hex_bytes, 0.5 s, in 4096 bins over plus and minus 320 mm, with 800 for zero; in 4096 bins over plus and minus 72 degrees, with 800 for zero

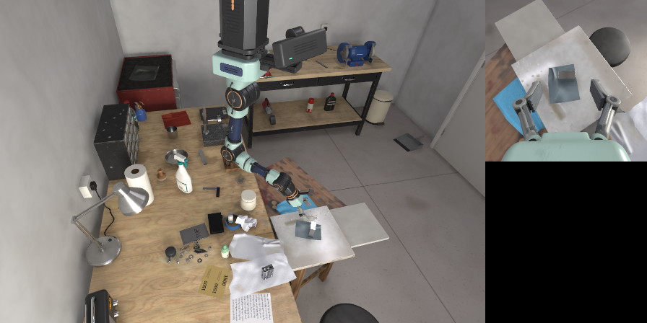R 349 1202 929, 62 76 -19, -29 0 -96, 83. Base. Camera 1334, 1 68 74, 100 -1 0

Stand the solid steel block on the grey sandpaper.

8098007EE80080080023F800800800
